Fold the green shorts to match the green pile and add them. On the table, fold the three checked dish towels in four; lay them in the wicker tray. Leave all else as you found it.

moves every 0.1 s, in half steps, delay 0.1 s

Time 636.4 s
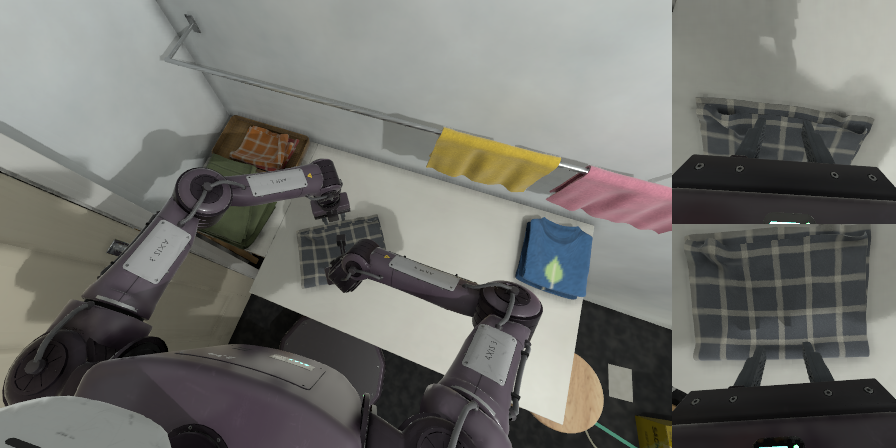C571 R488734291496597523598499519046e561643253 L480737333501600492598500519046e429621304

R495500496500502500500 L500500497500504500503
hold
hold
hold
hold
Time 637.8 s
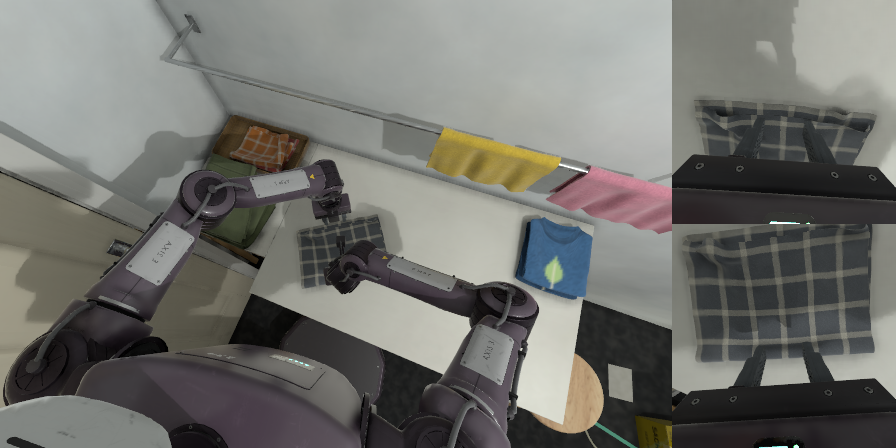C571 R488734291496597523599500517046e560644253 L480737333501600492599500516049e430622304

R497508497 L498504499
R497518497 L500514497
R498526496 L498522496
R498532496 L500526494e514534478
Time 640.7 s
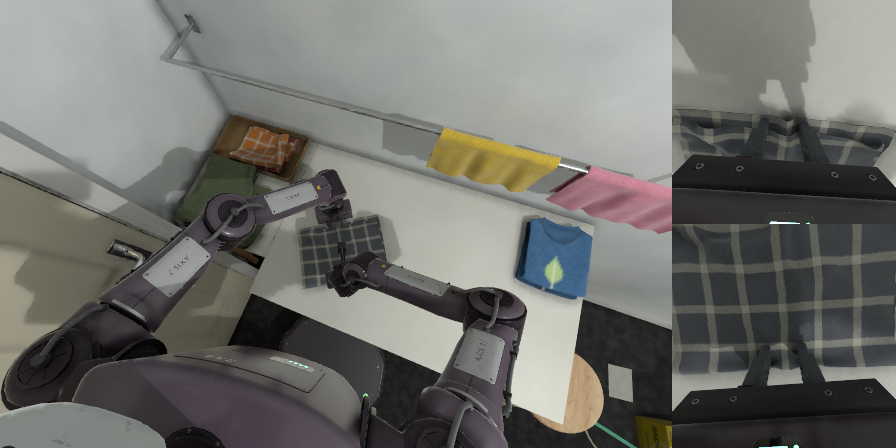C571 R487747290496597524599500517033e557647252 L481748333501600492599500517039e436632297

hold
hold
R500504497498500499491 L495506496500500500490
R500504497498500499490 L495506496500500500490
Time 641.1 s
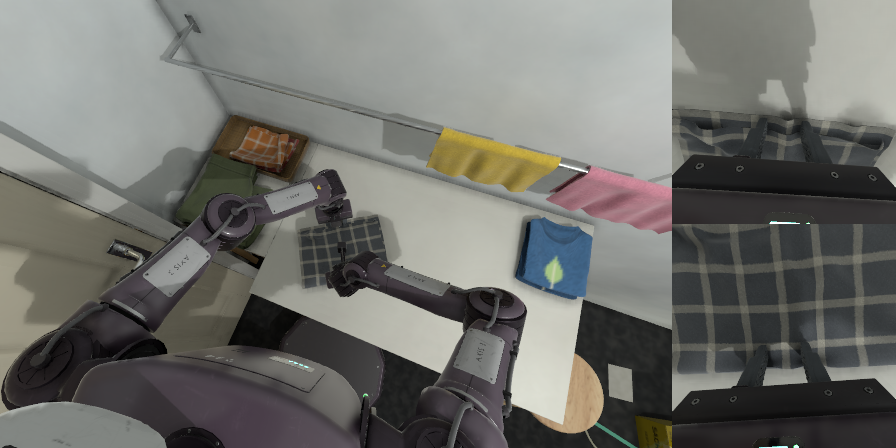C571 R487747290496597524599500517042e557647252 L481748333501600492599500517042e436632297

R500504497500500500490 L495506496500500500490
hold
hold
L495506496497500500503
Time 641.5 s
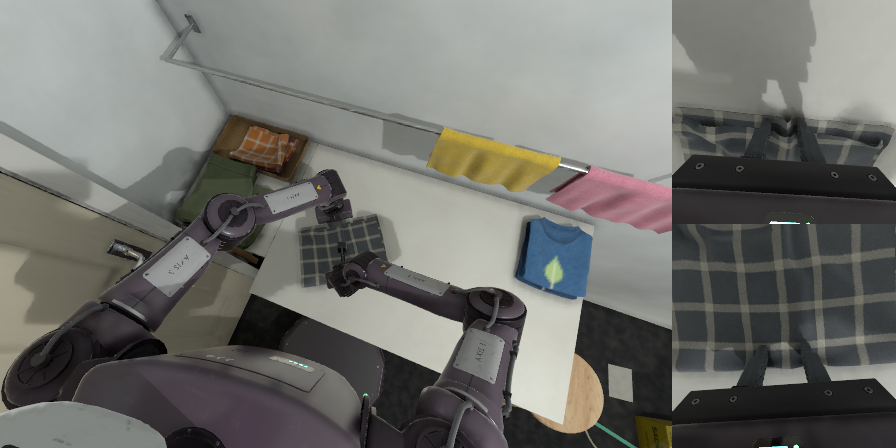C571 R487747290496597524599500517042e557647252 L481748333501600493599500517033e436632297

hold
R501504498500500500490 L495506493500500500500
R501504498500500500497 L495506493500500500492
hold
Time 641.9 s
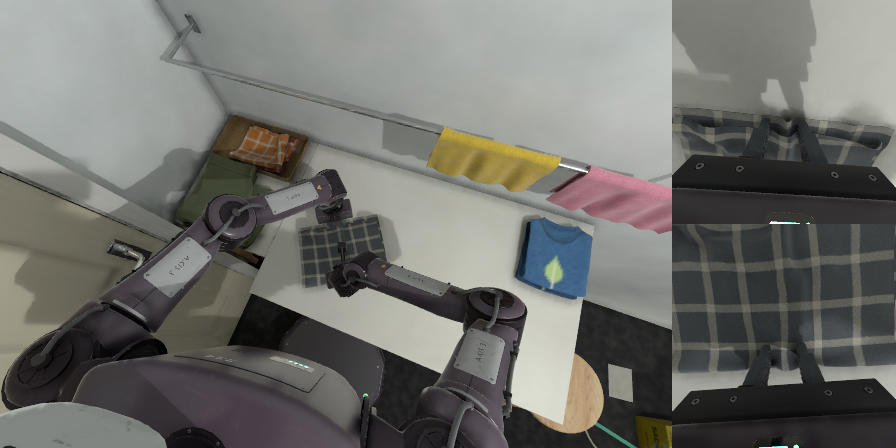C571 R487747290496597524599500517032e558647252 L481748333501600492599500517035e437632297

hold
hold
R500504497498500499503
hold
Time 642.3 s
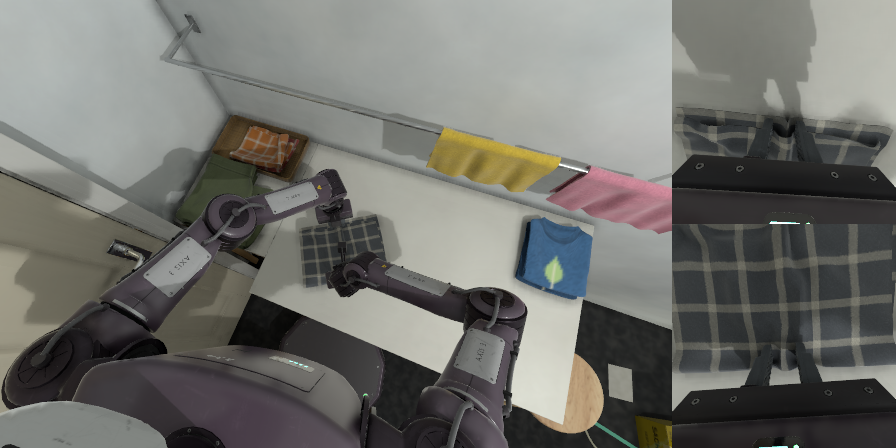C571 R487747291496597524599500517030e558647251 L481748333501600492599500517028e437632297

hold
R500504497500500500490 L494506495500500500494
R500504497500500500490
R500504497500500500490
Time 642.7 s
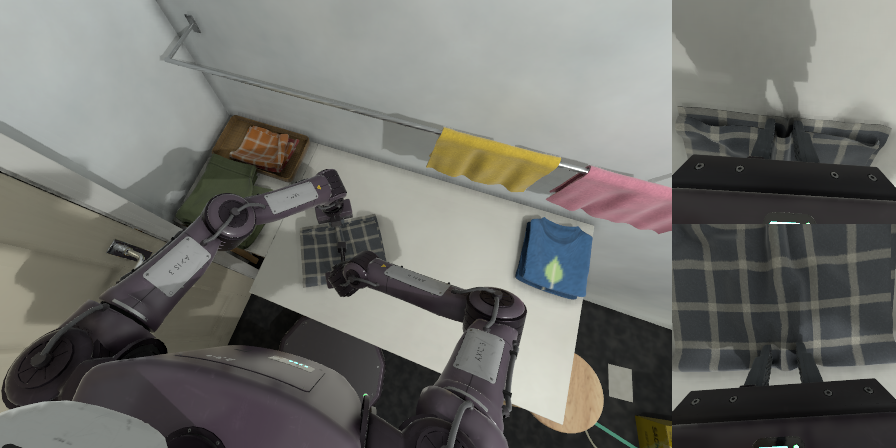C571 R487747290496597524599500517030e557647252 L481748333501600492599500517023e437632297

hold
hold
R500504497498500499503
R500504497498500499496 L495506496500500500493
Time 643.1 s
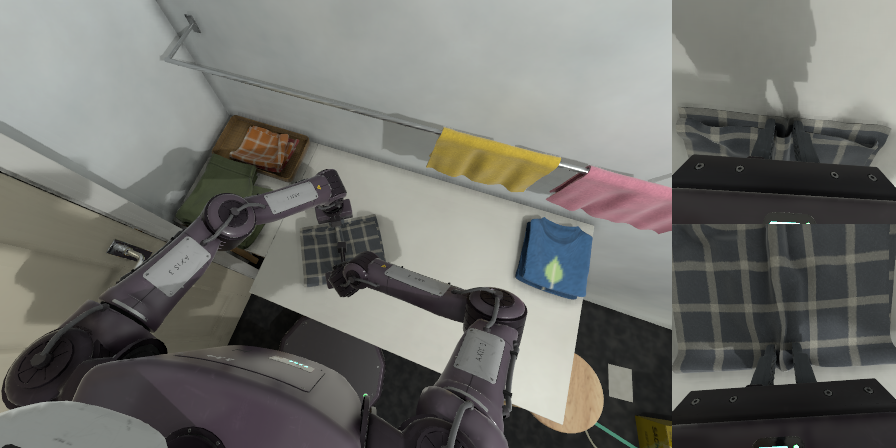C571 R487747290496597524599500517021e558647251 L481748333501600492599500517023e436632297

hold
hold
hold
R500504497500502500492 L494506495500500500494
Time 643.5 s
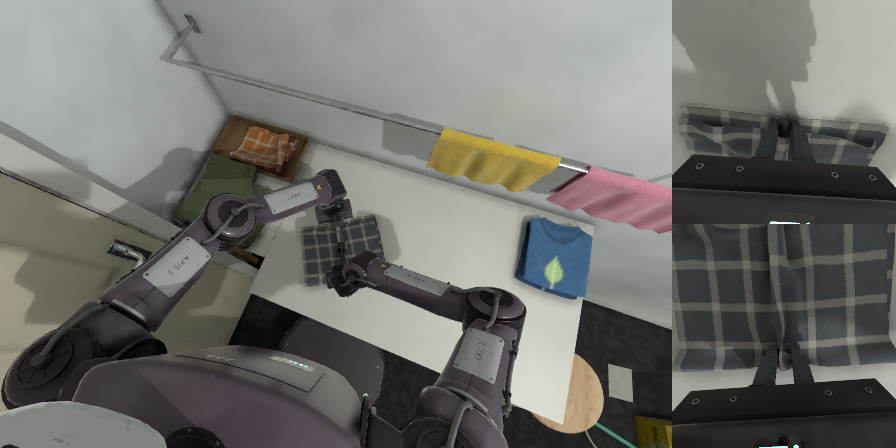C571 R487747290496597523599500517017e557647252 L481748333501600493599500517016e437632297

hold
R500504497500500500500
R500504497500500500497 L495506493499500502494
hold
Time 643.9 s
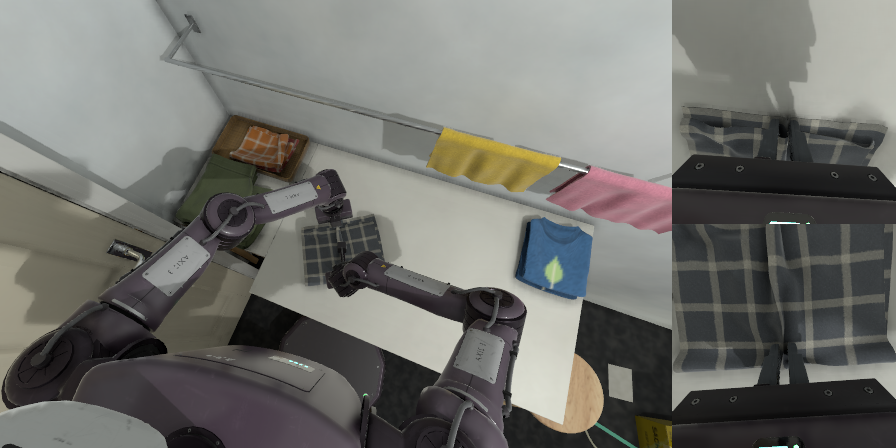C571 R487747290496597524599500516007e557647251 L481748333501600493599500517010e436632297

L497506495498502499495
L497506495498502499495
hold
hold
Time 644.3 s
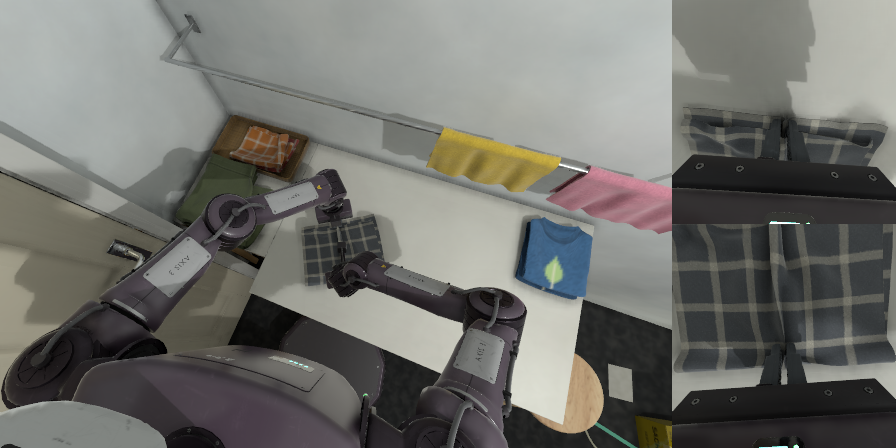C571 R487747290496597524599500516006e557647251 L481748333501600492599500516008e437632297

hold
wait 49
R501502498 L495502493
R501498498 L495498493
R500496497498500499490 L495496496
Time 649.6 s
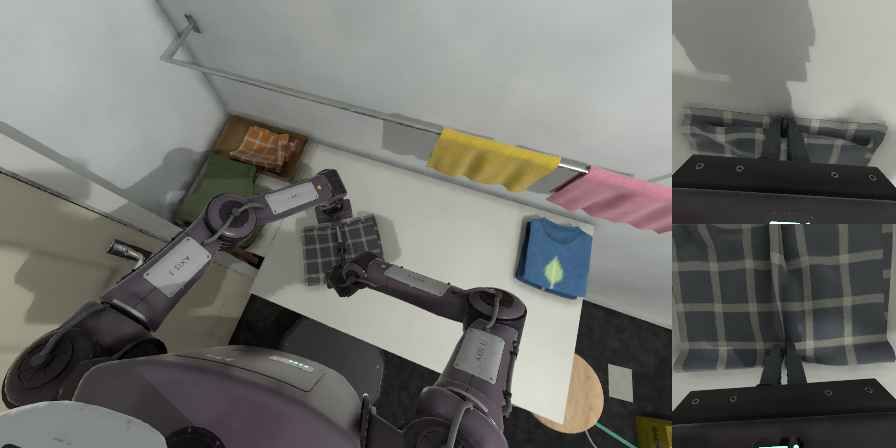C571 R487747291496597524599500516006e558647251 L481747333501600492599500516008e436632297

R500494497 L495494496
hold
hold
hold
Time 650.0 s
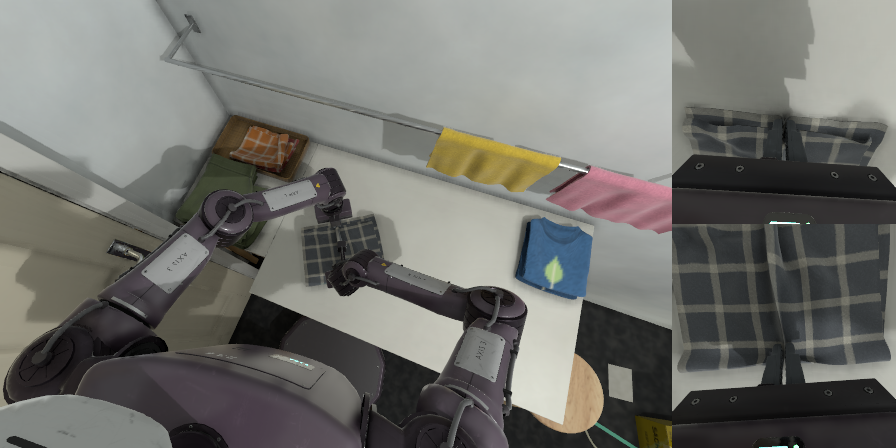C571 R487746291496597523599500516004e558647251 L480747333501600492599500516004e435631298

hold
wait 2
R498490499 L498488496
R498478499e506488508 L498476496500498500500
R500468500500498500500 L497464500
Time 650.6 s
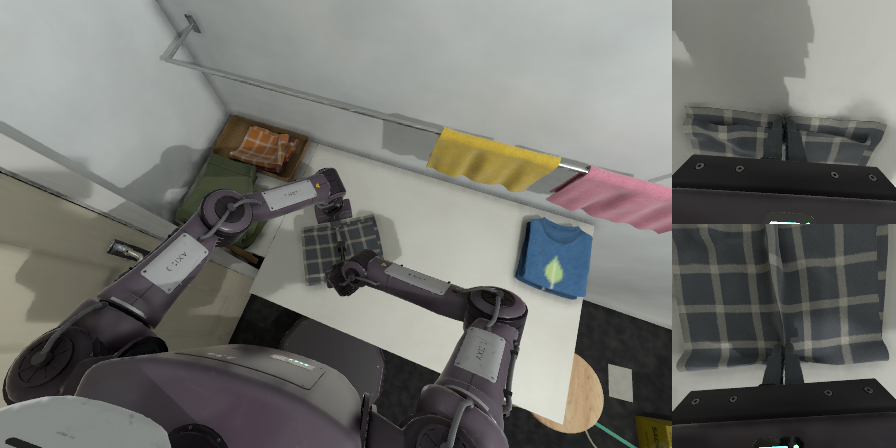C571 R487745290497597523599500516002e558647251 L481746333501600492599500516004e435631298

R503462500 L497460500
R503460500501498498500 L498458499500498500500
R504460501501496498500 L500458497501496498500
R506460502 L498460499501494498500
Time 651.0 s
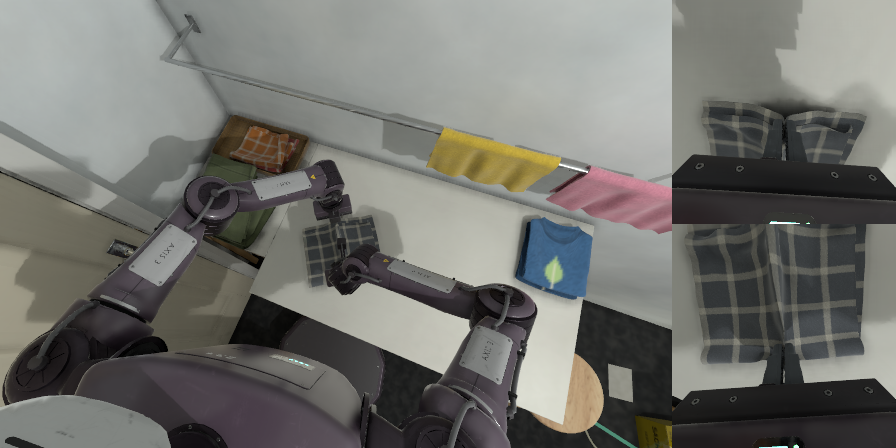C571 R488737291496597524598500518002e560644252 L481738333501600492598500518004e430625303

R507460504500496497500 L500460500500494497500
R510462504500492497500 L503462500500494497500
R514464505500494497500 L502464501500494497500
R511472502500496497500 L502470501
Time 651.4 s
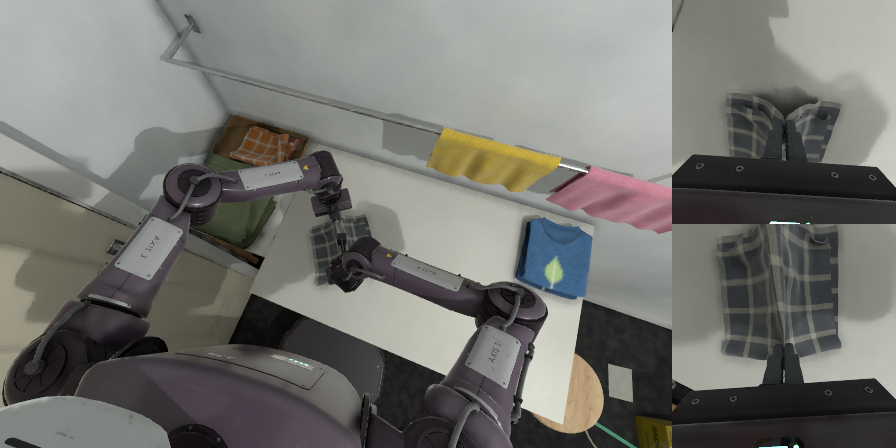C571 R490729292496597524598498522002e563641252 L481729334503600493597498522004e425619306

R507480501501496498500e503486508 L500478500500498500500
R503488500 L500488497500498500500
hold
hold
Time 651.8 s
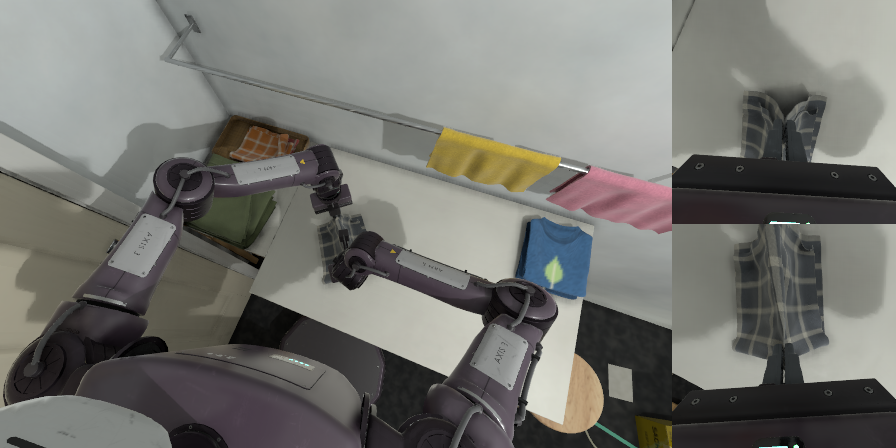C571 R492724292497597524597497524002e564639253 L482725334504600493597498524004e423617307

R498500499
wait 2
R504486501500496497500 L500486500501496498500
R513470506501490496500 L500470503501490496500
R521458510501486496500 L499458504501486496500
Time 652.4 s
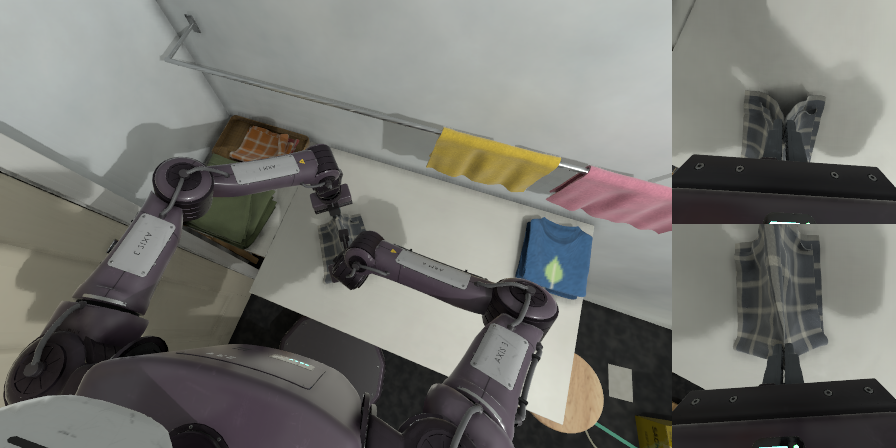C571 R492724292497597524597497525002e565638253 L482725334504600493597498525004e422616307

R526456512501484496500 L499456504502484494500
R527458515502484494500 L502458507502484494500
R527466518502482494500 L503466505501482496500
R528478519502482494500 L505476507502482494500
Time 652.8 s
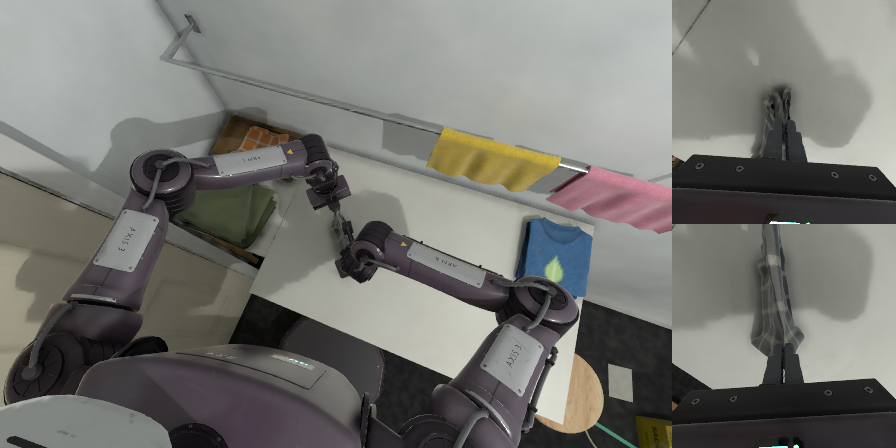C571 R498714296498597525593493536002e569633253 L483715336510599495593493537004e416613309

R530488521504482493500 L505486510504482493500
R528494522505482491500 L506494508504482493500e492500501
R528496522505482491500 L505498510507482492500
R530498526507482492500 L506498511508482491500
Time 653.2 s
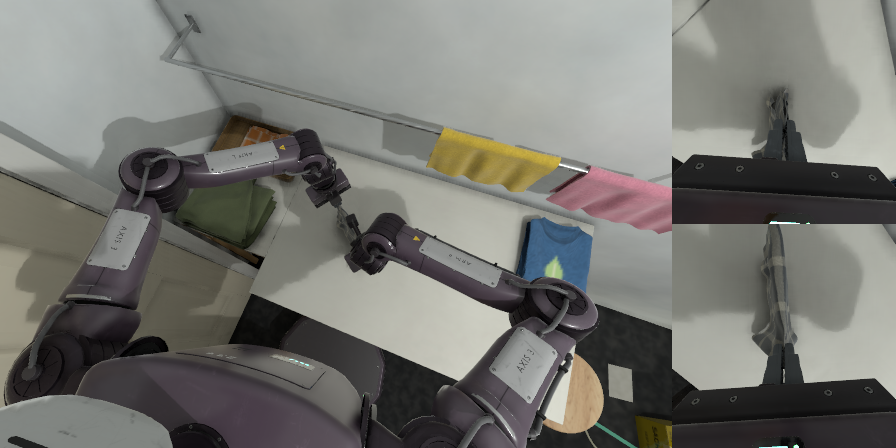C571 R505711301499596527586487549002e572629252 L484712338515599499586488549004e412612310

R530498526508482491500 L506498511506482490500
R530498526508482491500e508482497 L506498511505482491500
R530498529506482490500 L508500512508482491500
R531498532505482491500 L508500515508482491500
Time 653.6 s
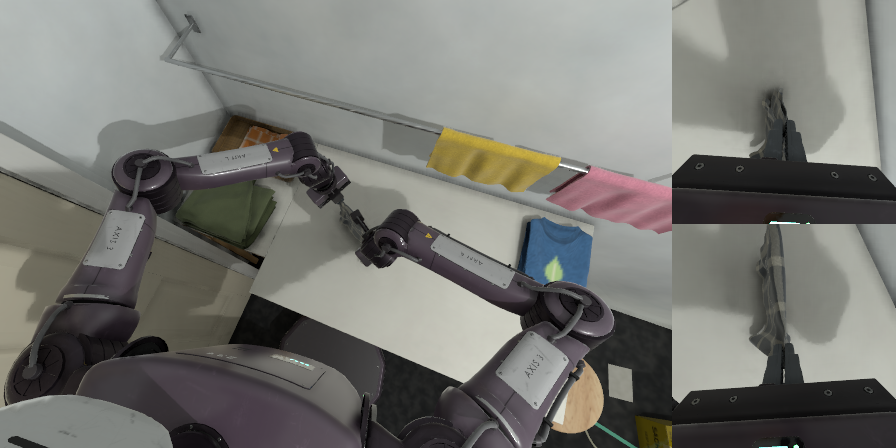C571 R512711307501595532577479560002e575625250 L486711341521598507577479560004e409613309

R531500532507482492500 L509498514505482491500
R524500527507486492500 L506498511504486493500
R515498516504492495500 L505500507504492495500
R506498508503496497500 L500498503503496497500
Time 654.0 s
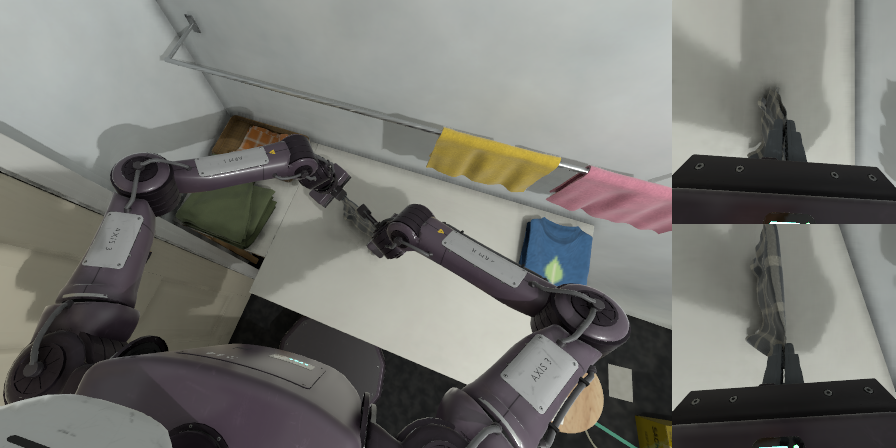C571 R519711314503593536568471568002e577623248 L488712344526596514568472568004e406615309

R500498500 L498498499501498498500
hold
hold
hold
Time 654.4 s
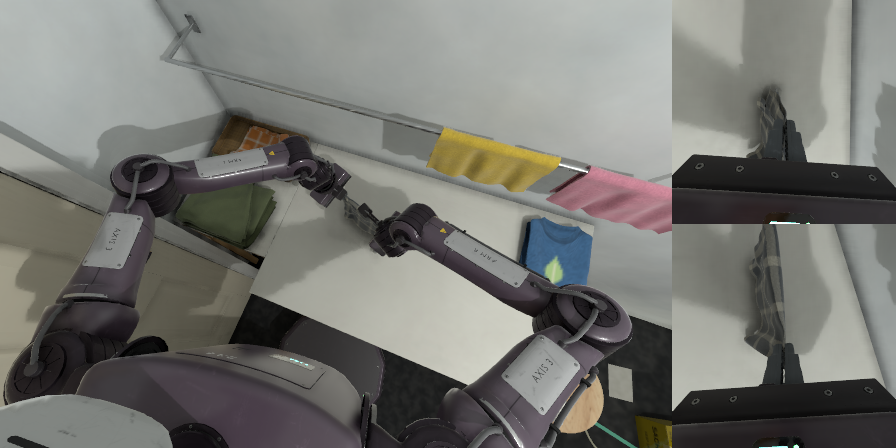C571 R520711315503593537566470569002e577623248 L489712345526595515566471569004e406616309

hold
hold
hold
hold
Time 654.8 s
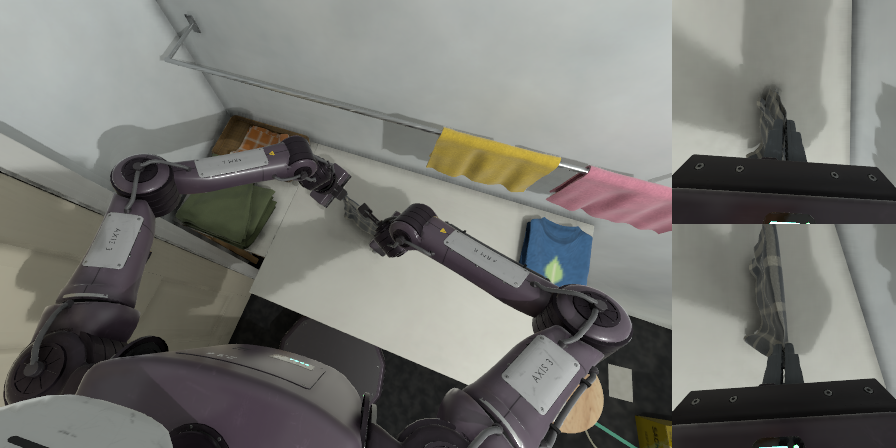C571 R520711315503593537566470569002e577623248 L489712345526595515566471569004e406616309

hold
hold
hold
hold
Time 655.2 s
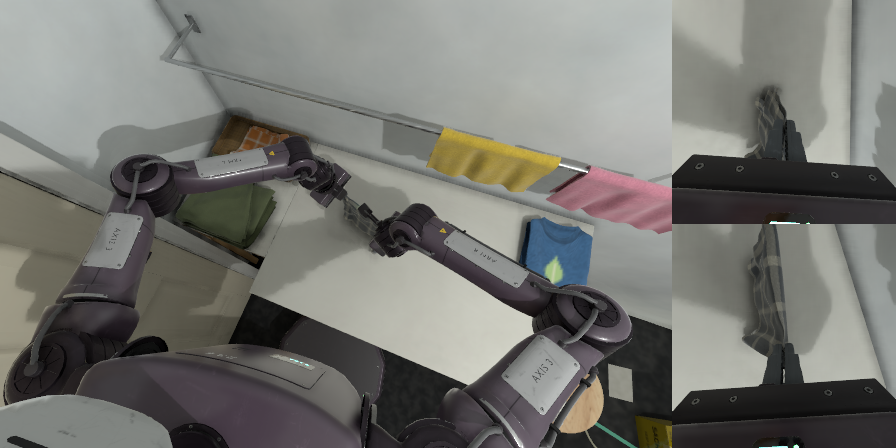C571 R520711315503593537566470569002e577623248 L489712345526595515566471569004e406616309

hold
hold
hold
hold
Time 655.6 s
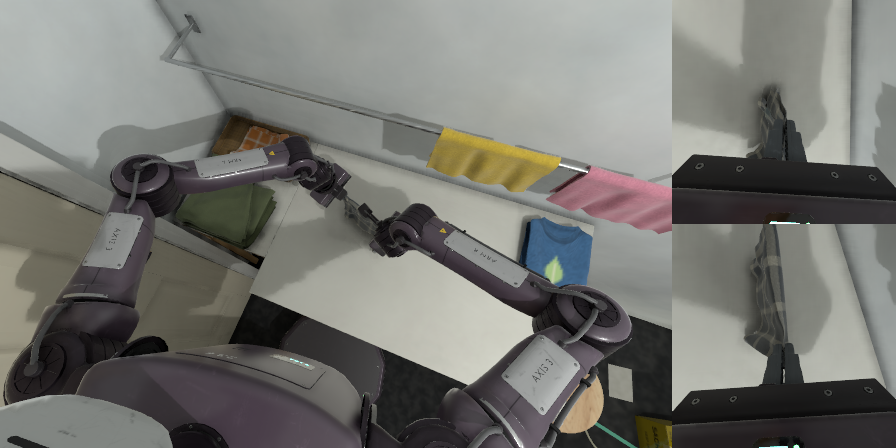C571 R520711315503593537566470569002e577623248 L489712345526595515566471569004e406616309

hold
hold
hold
hold
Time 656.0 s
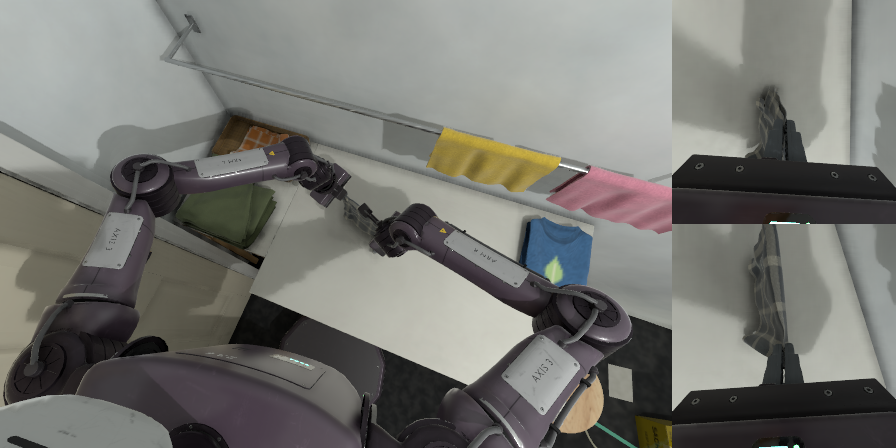C571 R520711315503593537566470569002e577623248 L489712345526595515566471569004e406616309

hold
hold
R498498499505500494500 L498496499505500494500
R500498500512500489500 L500496500512500489500
R500498500517500483500 L498498499517500483500
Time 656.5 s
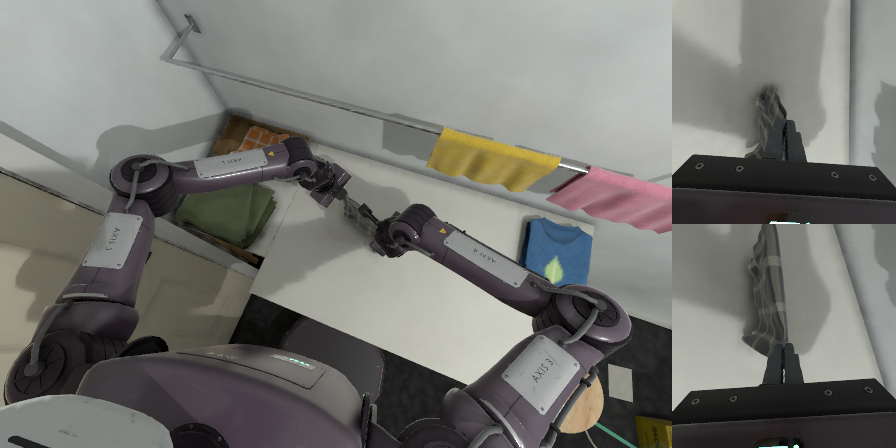C571 R520711315505592539566468568002e577623248 L489711345528595517566468569004e405616309

R500496500521500479500 L498498499521500479500
R497496500523500477500 L500498500523500477500
R499496502523500477500 L502496501523500477500
R502496501523500480500 L500496500521500479500
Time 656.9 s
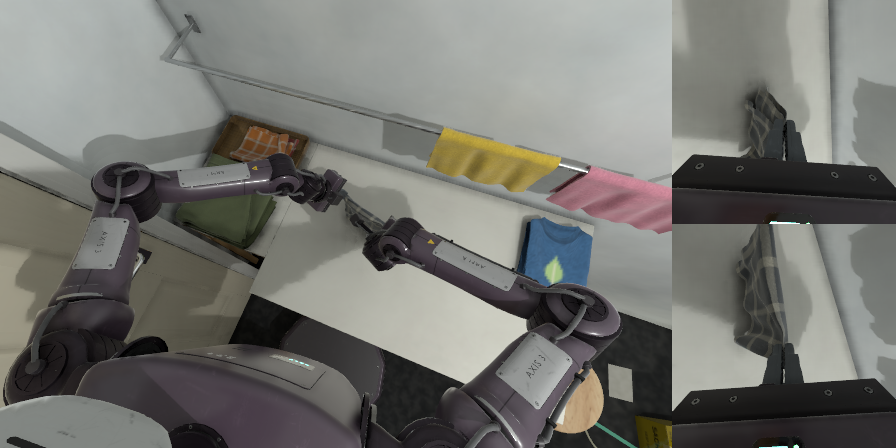C571 R520711316518584552560449562002e575625249 L489711345541586530560450563003e394619307

R501494498523500480500 L500496500524500479500e468512488
R501494498523500477500 L501496498524500479500
R500494500521500479500 L501494498521500479500
R500496500517500483500 L500494500516500482500
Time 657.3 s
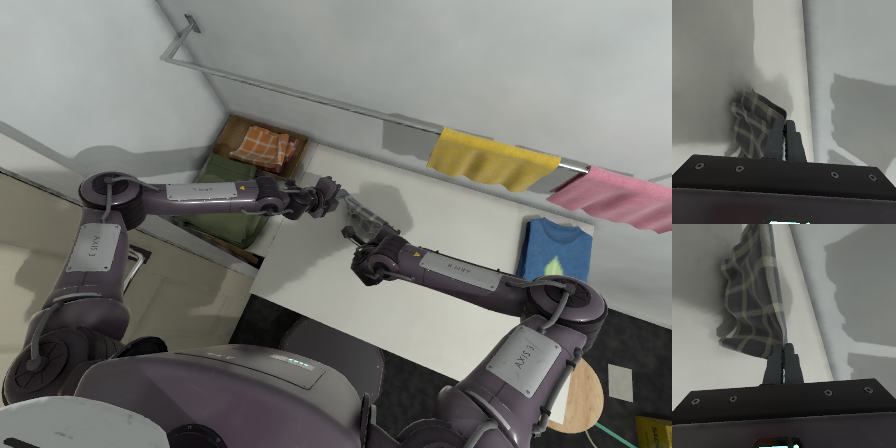C571 R520710316530570565550430552002e572625253 L490711346554572544550431552003e386622304

R500496500512500489500 L498496499512500486500
R501496498505500494500 L498498499
hold
hold
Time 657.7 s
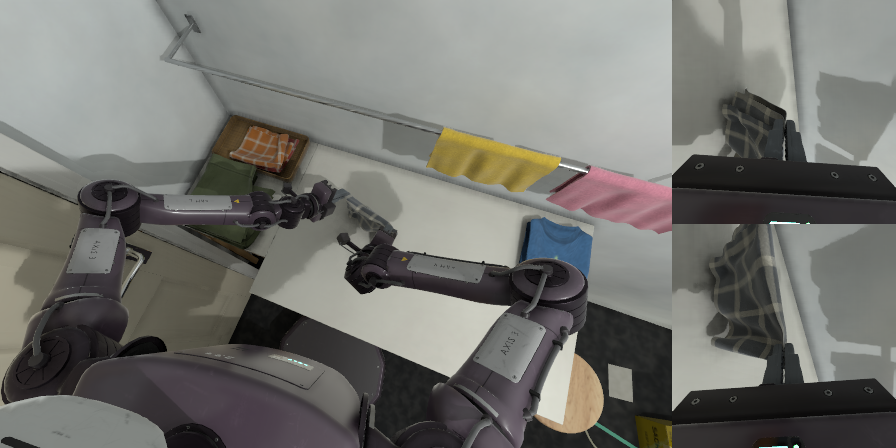C571 R520709316536561571543422545002e569623258 L489710346560562550543422546003e383625302

hold
hold
hold
hold
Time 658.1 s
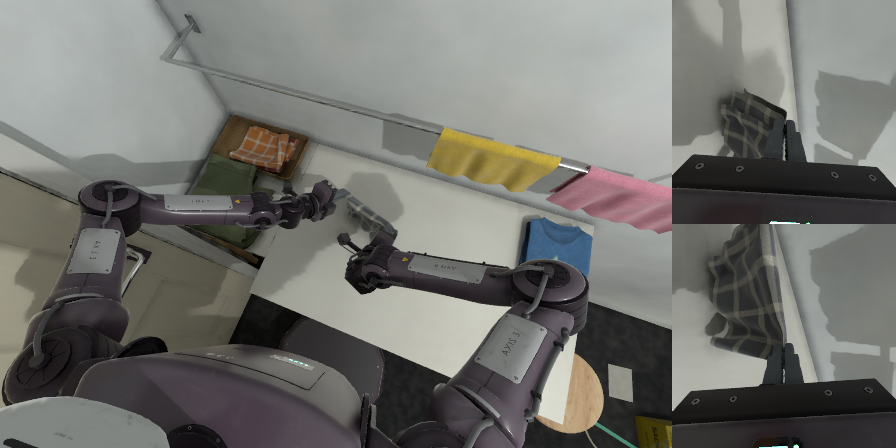C571 R521709316536561571543422545002e569623258 L489710346560562550543422546003e383624303

L501498498
hold
hold
hold
hold
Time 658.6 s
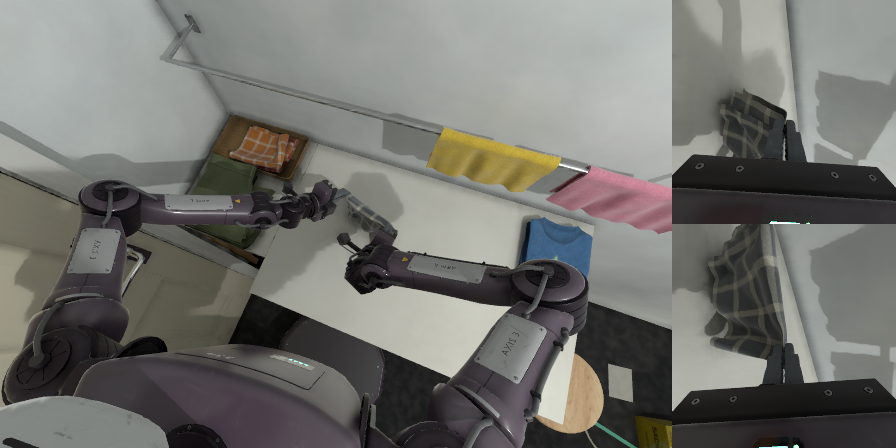C571 R521709316536561571543422545002e569623258 L490710346560562550543422546003e383625303

hold
hold
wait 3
R497510495 L495510496
R492522491 L492522491
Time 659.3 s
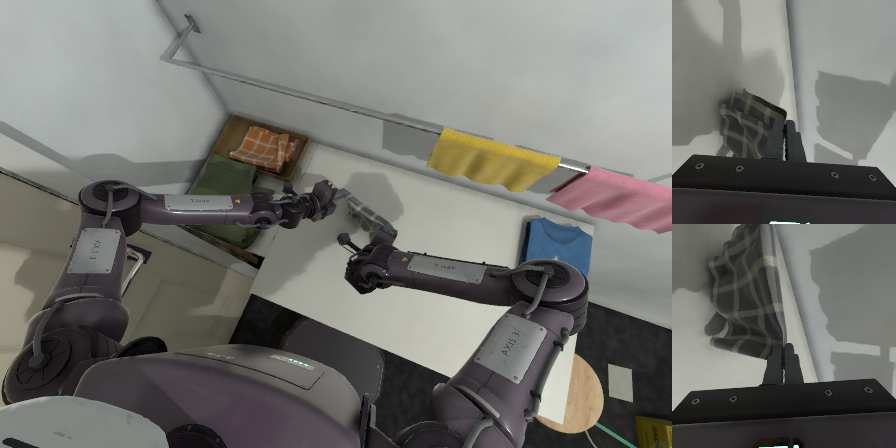C571 R521709316536561571543422545002e569623258 L490710346560562550543422546003e383625303

R488522487 L488522487
R482516481 L482516481
R476510473 L476510473
R471502469499500502500 L472502468499500502500
